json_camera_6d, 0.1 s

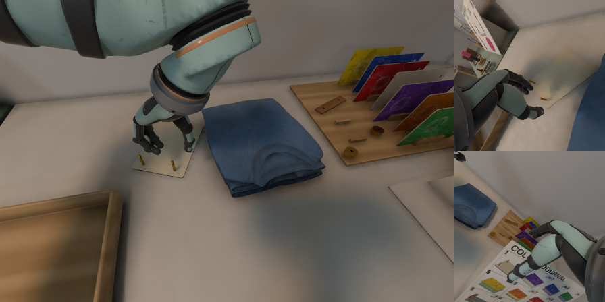R 354 -78 96, -4 63 77, -7 -77 63, 81, tips 13 -10 103, 18 89 104, 3 90 105. L -90 -8 331, 10 64 76, 98 5 -17, 40, tips 13 -14 104, 18 -66 105, 4 -66 105. Base. Head -4 24. Camera 330, 3 -63 -77
{"right": {"position": [0.354, -0.078, 0.096], "rotation": [-0.997, 0.030, -0.071, -0.068, -0.773, 0.630], "gripper": 0.081, "thumb": [0.013, -0.010, 0.103], "index": [0.018, 0.089, 0.104], "middle": [0.003, 0.090, 0.105]}, "left": {"position": [-0.090, -0.008, 0.331], "rotation": [0.145, -0.768, 0.624, 0.984, 0.047, -0.172], "gripper": 0.040, "thumb": [0.013, -0.014, 0.104], "index": [0.018, -0.066, 0.105], "middle": [0.004, -0.066, 0.105]}, "base": [0.000, 0.000, 0.000], "head": [-0.077, 0.412]}

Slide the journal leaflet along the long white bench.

{"right": {"position": [0.354, -0.078, 0.097], "rotation": [-0.997, 0.031, -0.070, -0.068, -0.774, 0.630], "gripper": 0.081, "thumb": [0.013, -0.010, 0.103], "index": [0.018, 0.089, 0.104], "middle": [0.003, 0.090, 0.105]}, "left": {"position": [-0.098, -0.007, 0.335], "rotation": [0.155, -0.776, 0.611, 0.983, 0.057, -0.176], "gripper": 0.069, "thumb": [0.013, 0.004, 0.104], "index": [0.018, -0.083, 0.105], "middle": [0.004, -0.083, 0.105]}, "base": [0.000, 0.000, 0.000], "head": [-0.077, 0.412]}
